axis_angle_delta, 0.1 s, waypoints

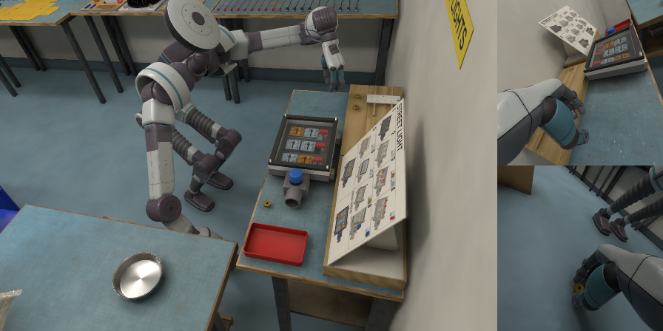R 426 -387 21, 0 0 -100, -85 53 0, 20, tips 21 36 154, 34 76 155, 9 76 155. L 737 190 910, 0 0 -100, -79 61 0, 35, tips 21 -31 153, 34 -86 155, 9 -86 154. Base. Camera 1249 -1003 1769, -46 53 -71, 82 55 -12

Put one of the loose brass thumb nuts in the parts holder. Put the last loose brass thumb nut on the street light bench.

right position: 0.0 0.0 1.0; rotation: 0.39 -0.56 -0.73 0.5; gripper: 0.2; thumb: 0.1 1.6 -0.4; index: -0.1 -0.9 -0.2; middle: 0.0 -0.6 -0.2
left position: 0.0 0.0 0.0; rotation: -0.02 -0.37 -0.93 0.8; gripper: 3.5; thumb: 0.0 0.0 0.0; index: -0.1 0.0 0.0; middle: 0.0 0.0 0.0
base: 0.0 0.0 0.0
